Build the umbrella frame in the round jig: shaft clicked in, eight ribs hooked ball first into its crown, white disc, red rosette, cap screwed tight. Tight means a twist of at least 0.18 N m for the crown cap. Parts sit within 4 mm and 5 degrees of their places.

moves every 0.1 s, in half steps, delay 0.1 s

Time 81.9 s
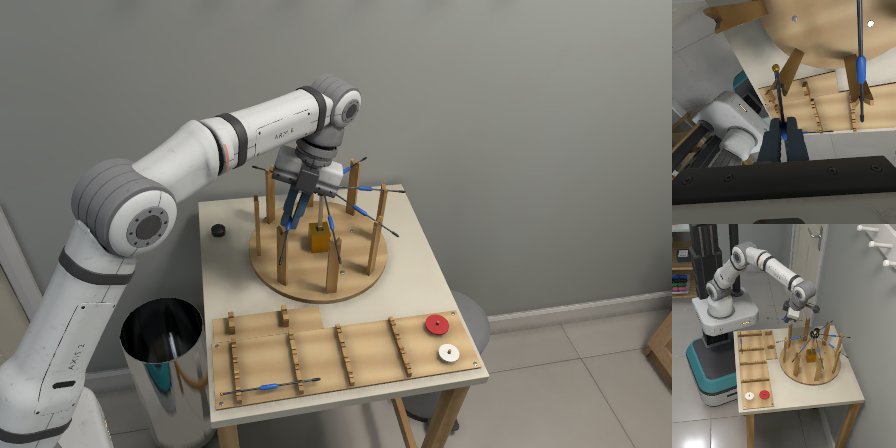C543 R488670431471592473596528492007e442618381

R506500543505536503500
R506500543505536503500
R505502536503532503500
R505504530503526503500
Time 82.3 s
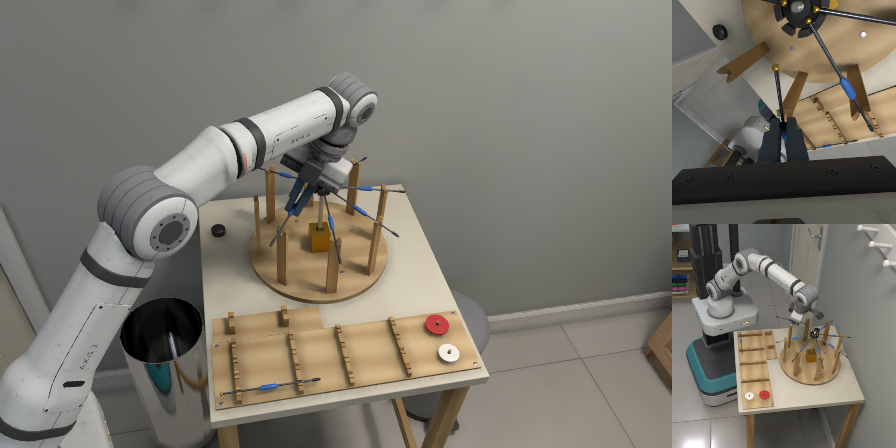C543 R489670441462592485589531467007e447622384

R503506519501518502500
R502510509499510504500
R500516502497504505500
R498518500493500504500
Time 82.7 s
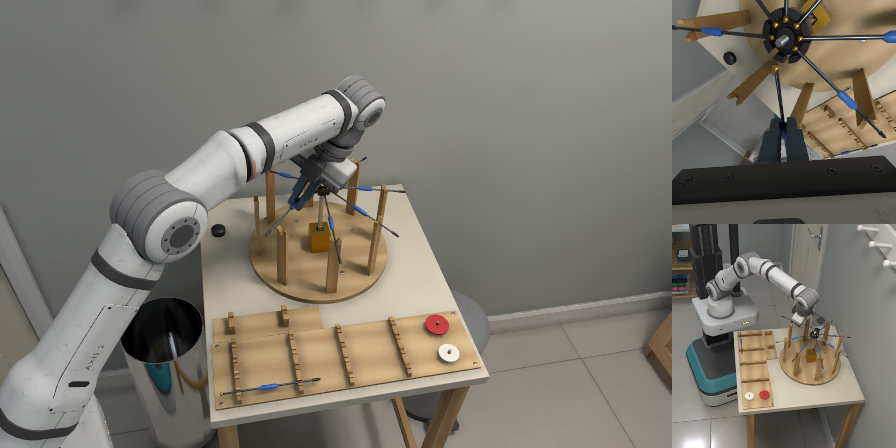C543 R491672447458590494581534452007e450625385

R500512500
R500504500
hold
hold
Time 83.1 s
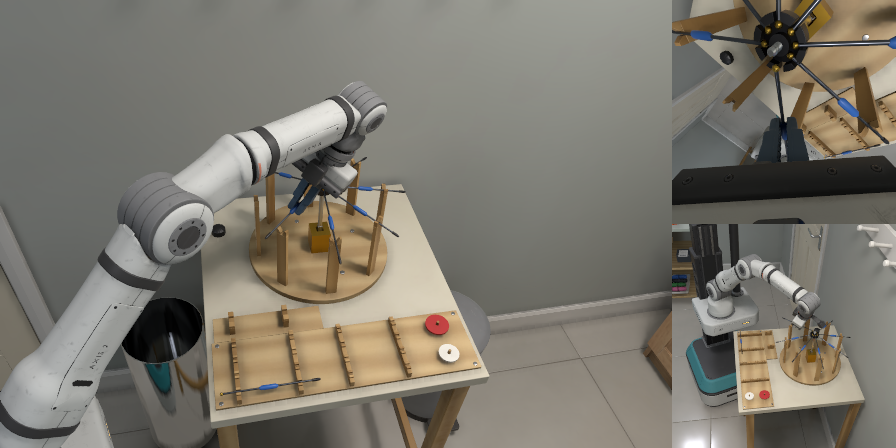C543 R491674447456589491580534451007e451627387

R500508502
R500516502
R500520502502500499500
R500518500505500497500
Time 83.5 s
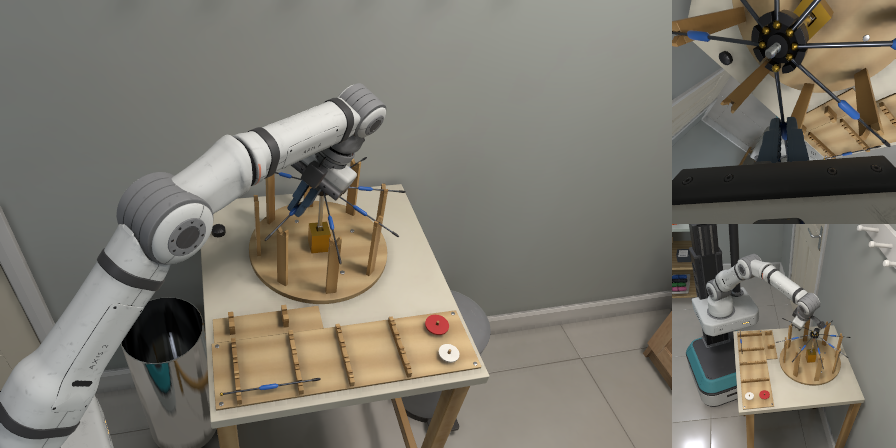C543 R490676447456589491580534451007e451627387

R500512500508500494500
R501508502510500492500
R501508502510500492500
R502508500510500494513
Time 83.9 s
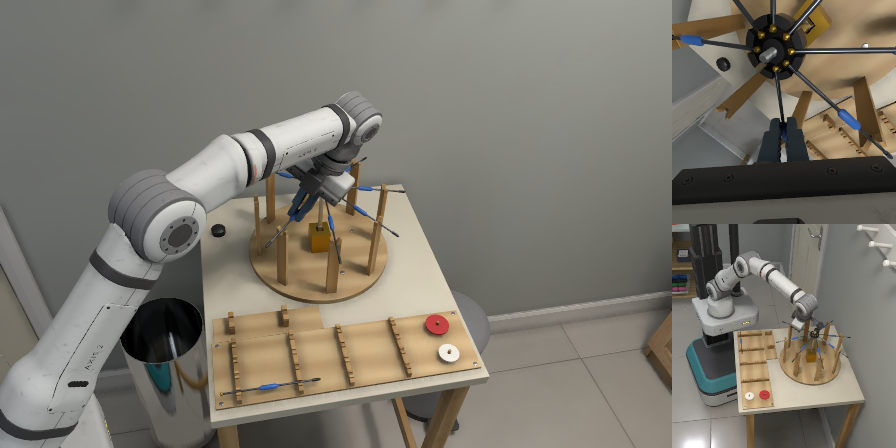C543 R491679447460591495582534453007e449624385

hold
hold
hold
hold
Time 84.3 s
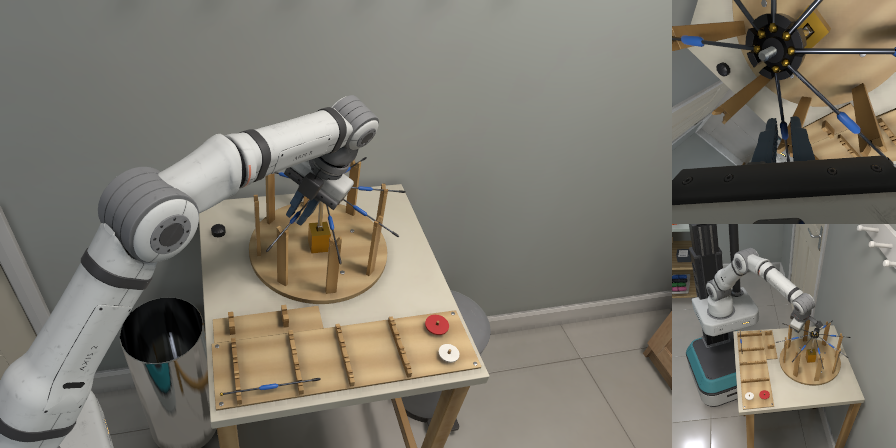C543 R491680447462592499582534455019e447622383

hold
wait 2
R506482501
R510466501500498498500
R511452499503492497500
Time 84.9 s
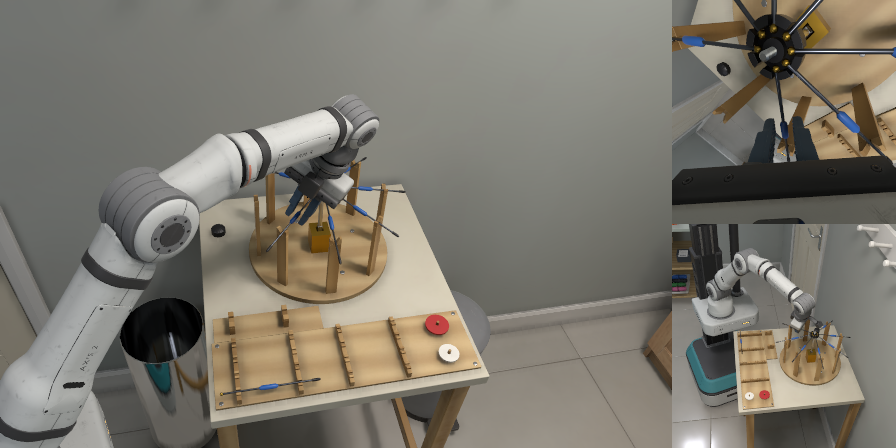C543 R491679447462592499582534455020e448622383

R507446498505486495500
R501456488508482494500
R496472474510476492500
R493482461511472490500
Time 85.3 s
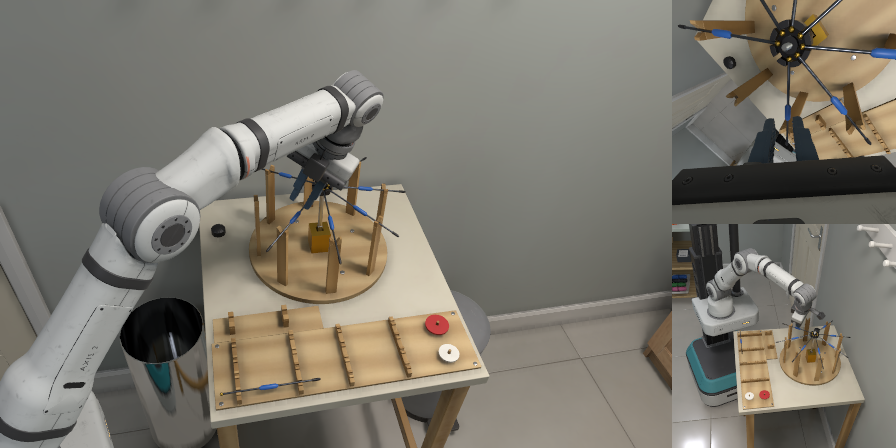C543 R493669446465594499588532464020e447621382

R491490452511468488500
R488496449512466486500
R489498448512464486500
R489500448509464488500
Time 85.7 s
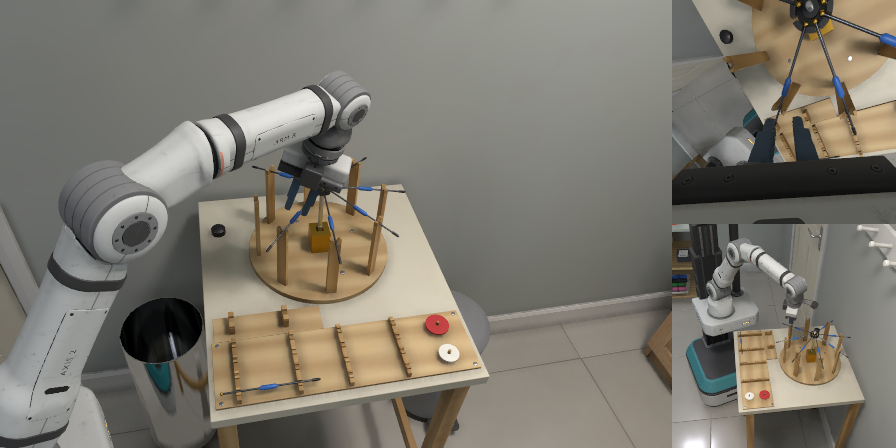C543 R491667438472596500595527484020e439612373

R489500446509466488500
R489498448509466488500
R489498446508464485500
R489500448505464487500
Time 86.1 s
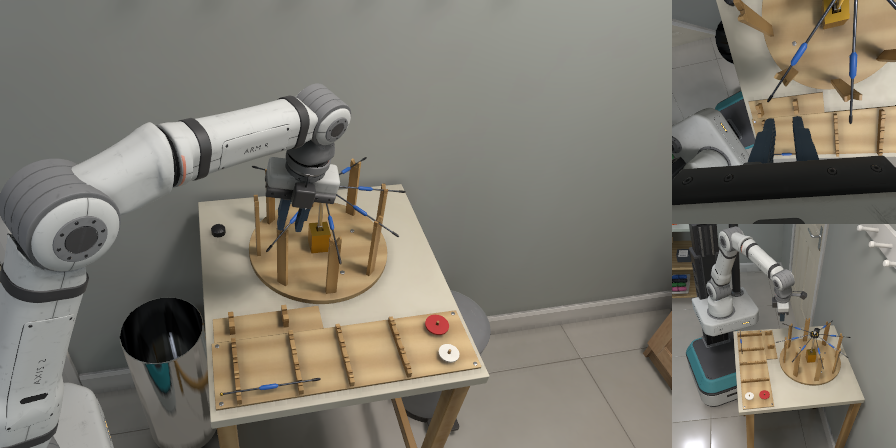C543 R488667425483598502597517515020e430605362

R489498448505464487500
R491498448503466486500
R489498446503466486500
R489500448503464486500
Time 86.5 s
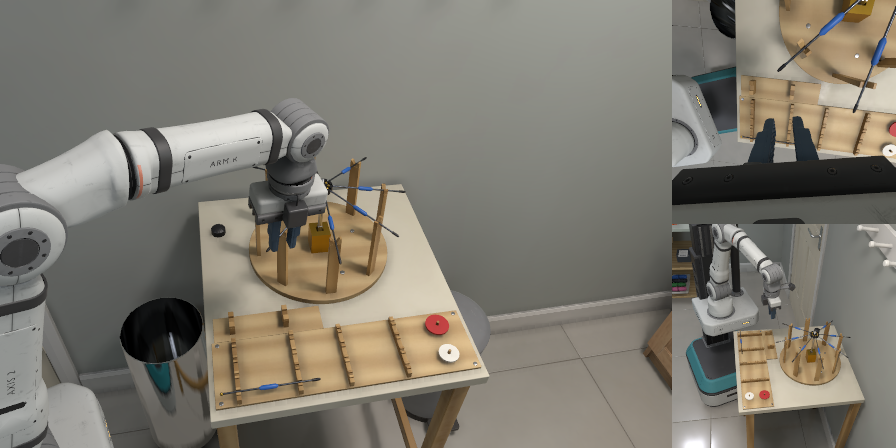C543 R486667414492600503591506541020e420600353

R489500448502464486500
R489498446502464486500
R489498446502464486500
R489498448500464485500
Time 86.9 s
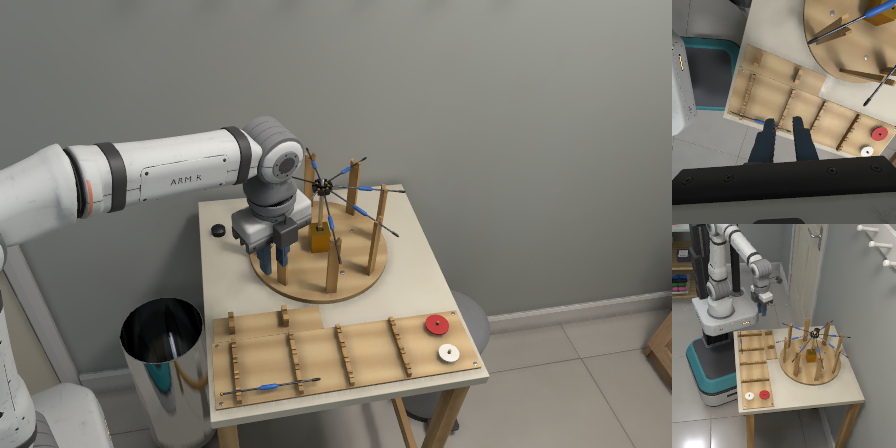C543 R484667404501600504579497562020e410597343

R491500448497466487500
R489498448497466487500
R489500448498464485500
R490504450496464484500
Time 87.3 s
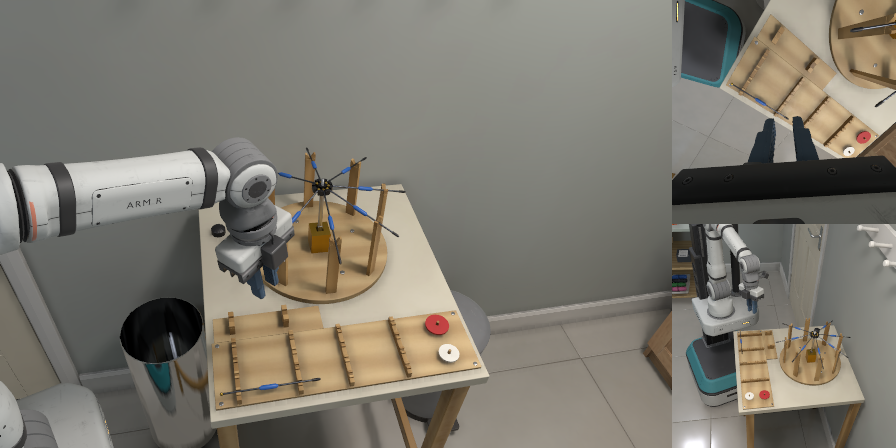C543 R482667392510599505559490580020e400596335

R491514454493466486500
R493530461493466486500
R495546470493466486500
R497562479493466486500
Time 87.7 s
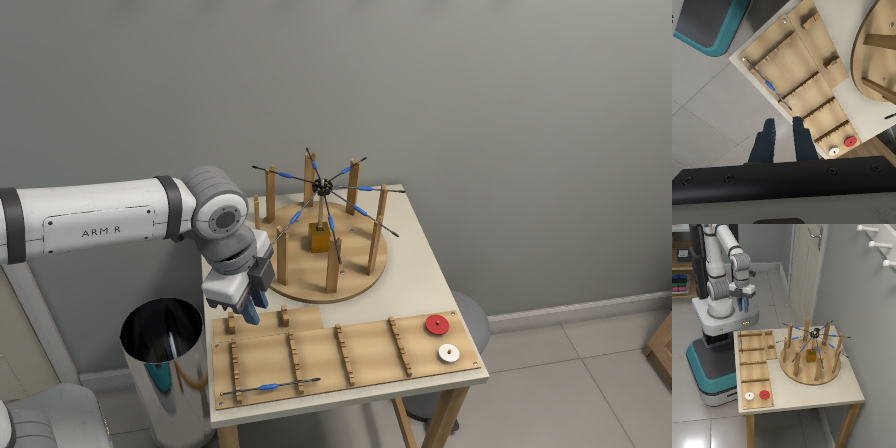C543 R479670381521598506531487594020e390597329

R498576485491466485500
R499588489491466485500
R501598494491466485500
R502600499491468485500
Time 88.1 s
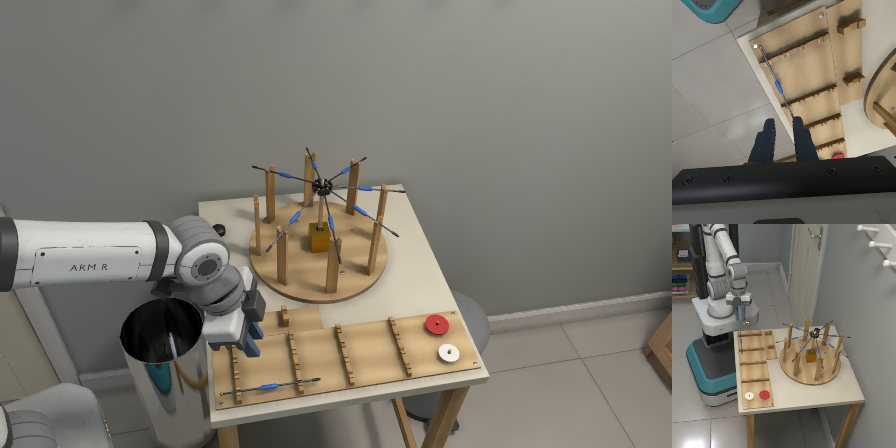C543 R479686377530595507504491600020e388597328

R502592500491472485500
R500568500494478490500
R500542500495486495500
R500520500
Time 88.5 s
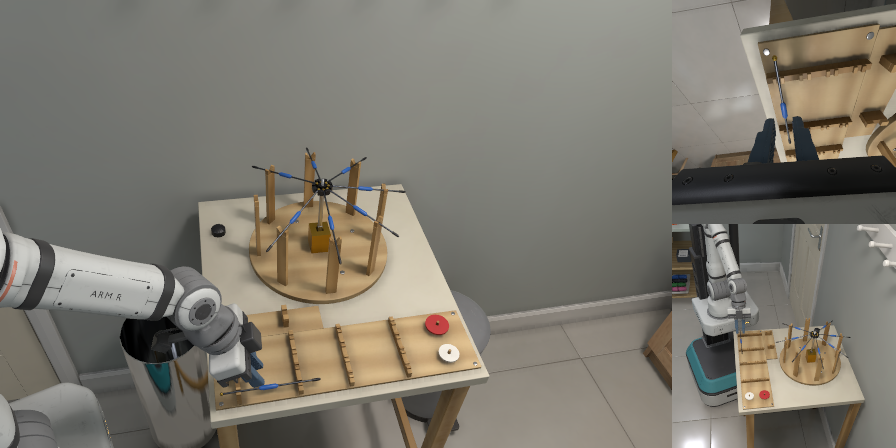C543 R480706377537592509483498598020e395596332

R500506502500498498500
hold
hold
R504510501
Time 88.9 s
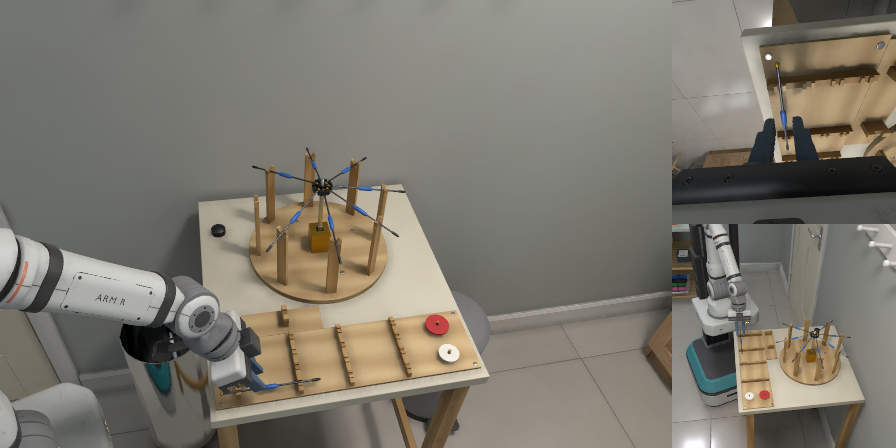C543 R479708377538592509480499598020e396596333

R508520502
R512528503
R514530502
R512526501
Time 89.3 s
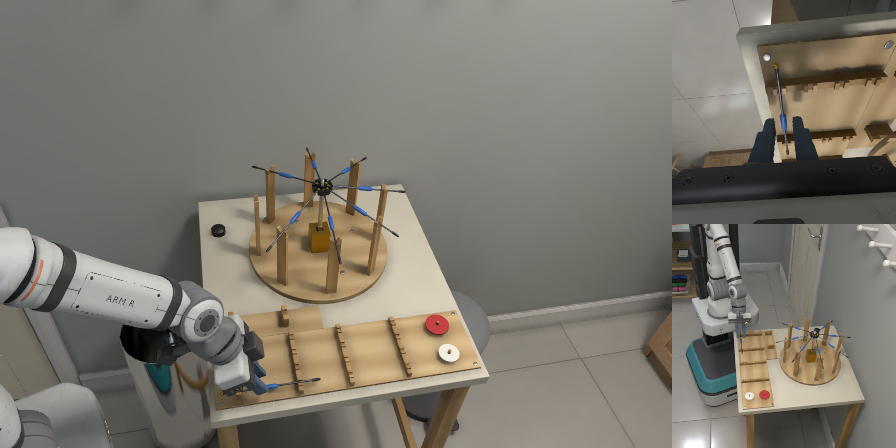C543 R481712378538592509480499598020e400596335

R508520502
R504510501
hold
hold
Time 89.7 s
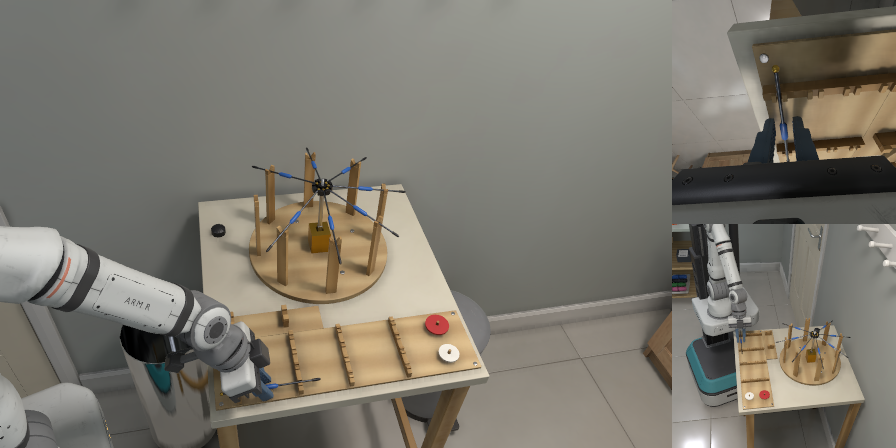C543 R483717378538592509480499598020e405596339

R500498500500500500480
R500500500
hold
hold
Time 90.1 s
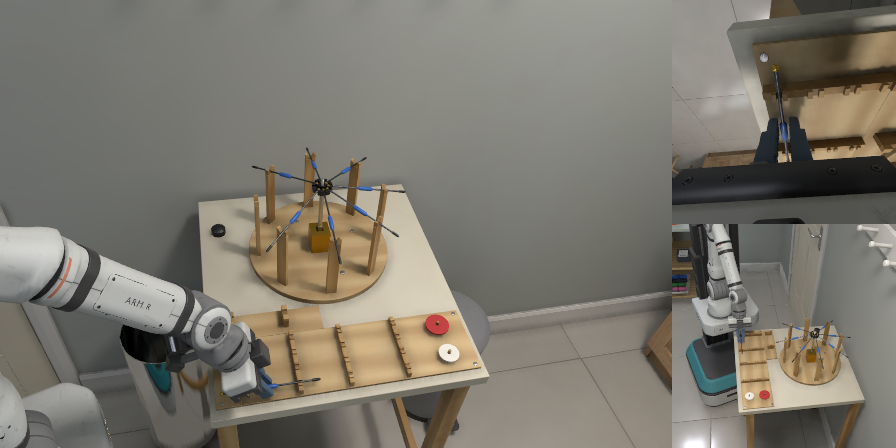C543 R483716378538592509480499598008e405596339

hold
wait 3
R500482500500498500500
R500460500498496500500
R500432500498488500500
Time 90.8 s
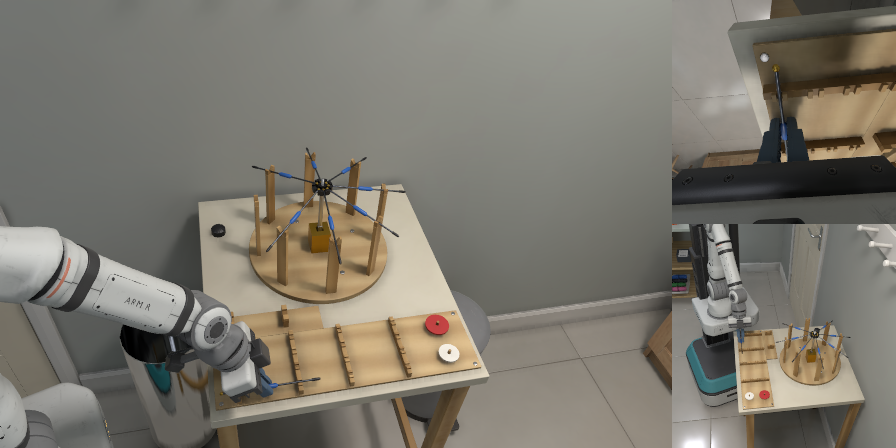C543 R483716378538592509480499598007e404596338

R502410500498478500500
R500394500498470500500
R500390502496464501500
R501390502494460500500
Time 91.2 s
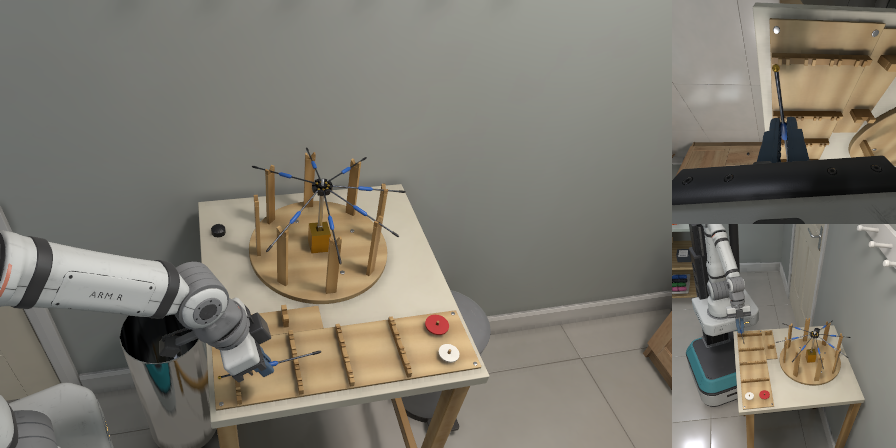C543 R483700378538592512468500595007e391597330

R501394502494460499500
R500400506496462499500
R501408511496462499500
R502420515496462499500
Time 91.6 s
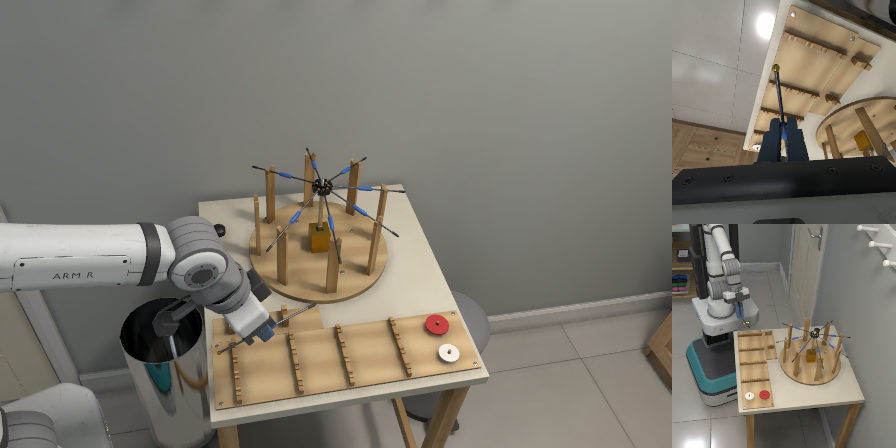C543 R483674379533592520439504580007e383598327

R501430519497462497500
R500444525497462497500
R500458531497460497500
R500478539499460498500
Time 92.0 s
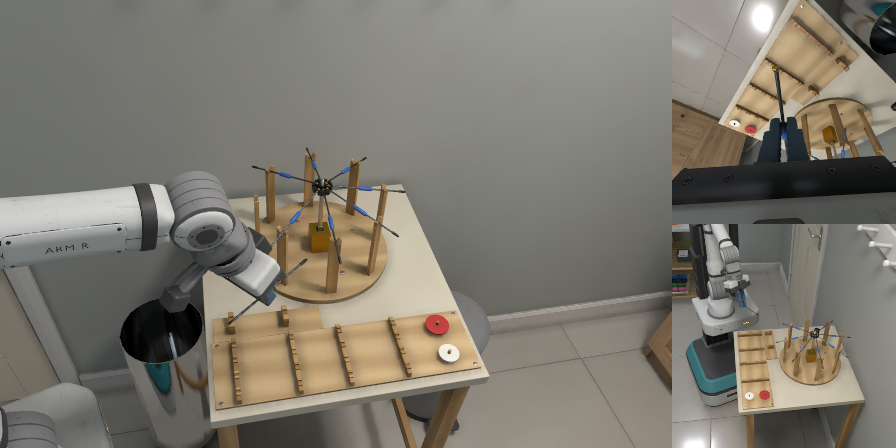C543 R483658383527593526419507559007e383598327

R499492545499462498500
R498498547499462498500
R498500549497462497500
R500502548499462496500
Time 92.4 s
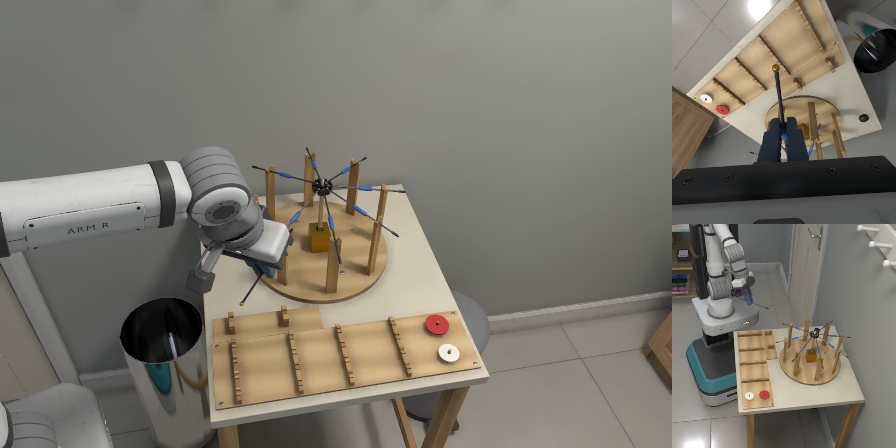C543 R482655392521593532406510532007e389597329

R500502549499462496500
R498500547499462496500
R498500549499462498500
R498498547501462496500
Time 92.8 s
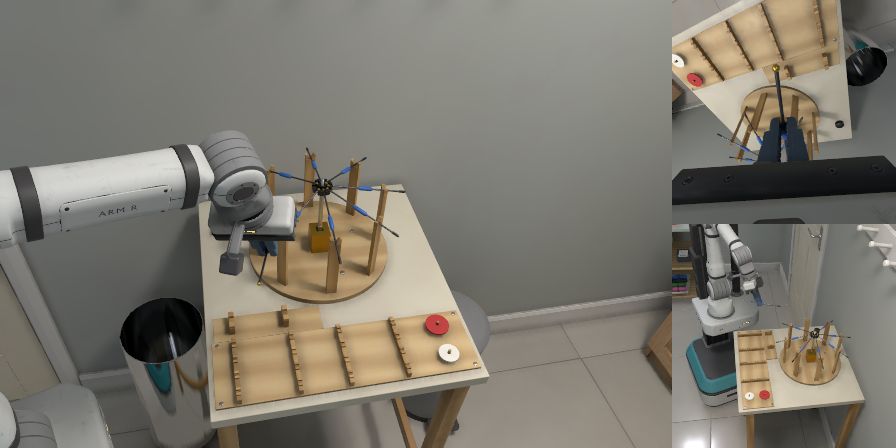C543 R482655402514593535401513504007e396596333

R500500549501462496500
R498500547499462496500
R500500549499462496500
R498500547501462496500
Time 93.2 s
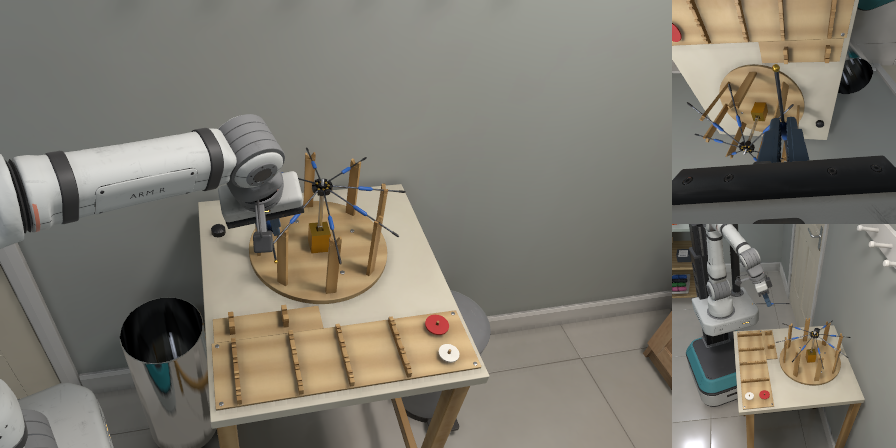C543 R482655413506593537404516476007e403596338

R498500547503462497500
R498500547503462497500
R498500547501462496500
R498500549501462496500
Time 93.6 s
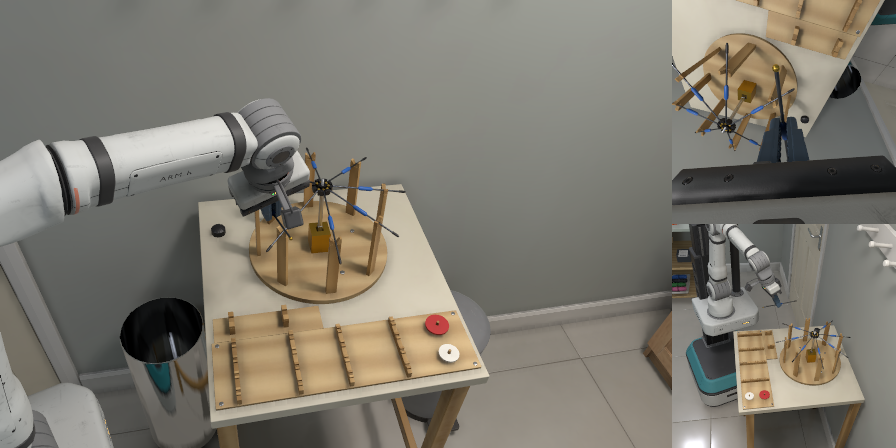C543 R482655423498592538416519449007e411597344

R498500549503462497500
R500500548503462497500
R500500548503462497500
R498500547503462497500
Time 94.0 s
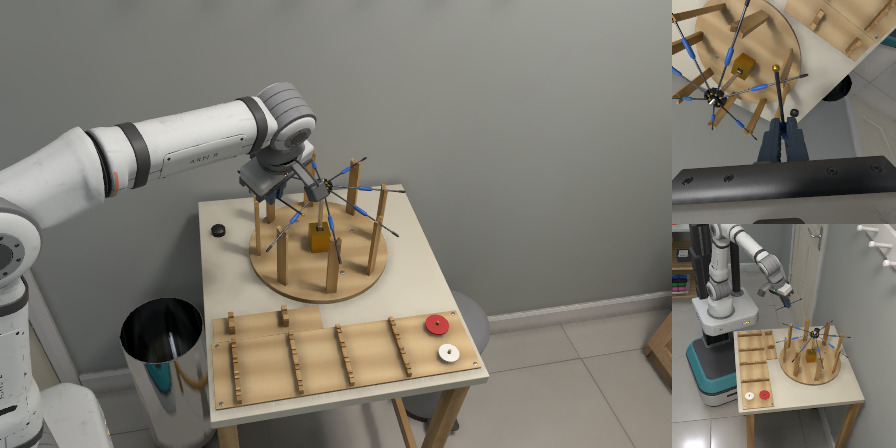C543 R482655434489592538435522428007e418599351

R498500547503462497500
R498500547502462499500
R498500547502462499500
R498500547505462497500
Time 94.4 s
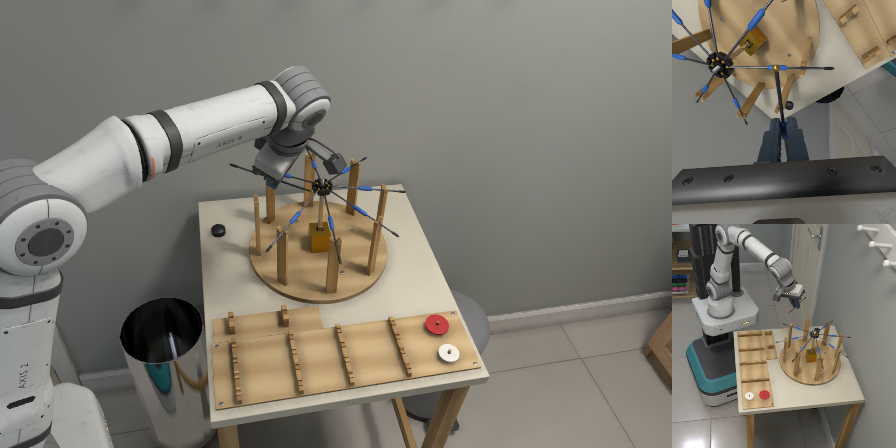C543 R481655444481592535459524412007e426603360

R498500547505462497500
R499506545504462499500
R497512543504462499500
R499524537504462499500
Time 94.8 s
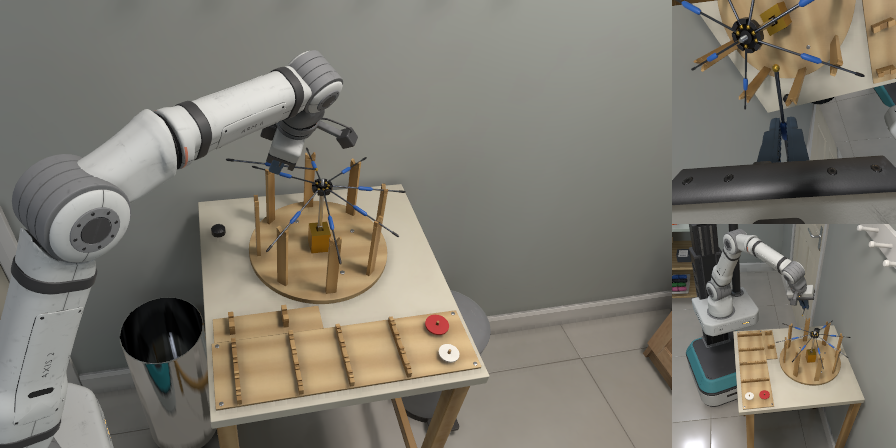C543 R481655454473591530486527405007e433608370

R499540529504462499500
R499562518504466499500
R499572506504470501500
R498562500502480500500
